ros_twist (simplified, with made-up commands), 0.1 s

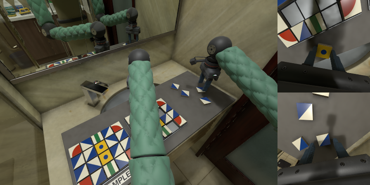R 563 -317 57, 0 0 -100, 82 -57 0, 54. L 686 5 47, 0 0 -100, 61 79 0, 39. Camera 316 236 510, 61 -37 -70, -54 -84 -3

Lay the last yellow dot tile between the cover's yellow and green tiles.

right_twist: {linear: {x: 0.000, y: 0.000, z: 0.000}, angular: {x: 0.00, y: 0.00, z: 0.00}}
right_gripper: {position: 0.054}
left_twist: {linear: {x: -0.087, y: 0.013, z: 0.051}, angular: {x: 0.01, y: 0.01, z: 0.41}}
left_gripper: {position: 0.035}
